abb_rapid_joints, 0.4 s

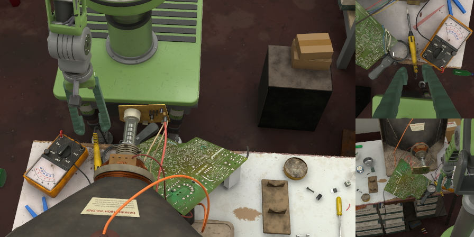R joints 3 51 110 3 17 -19, 592 -26 94, 3 1 -100, 23 -97 0, 42. Torso joints 99. Camera 1283 237 1255, -53 -3 -85, -6 100 0
MoveAbsJ [3.3,51.3,109.6,2.6,17.3,-18.8], vmax, fine, tool0;
g_MoveTo 41.9;
Set_torso [98.6];

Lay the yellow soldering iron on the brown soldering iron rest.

MoveAbsJ [3.3,57.8,107.2,3.3,13.2,-19.5], vmax, fine, tool0;
g_MoveTo 26.9;
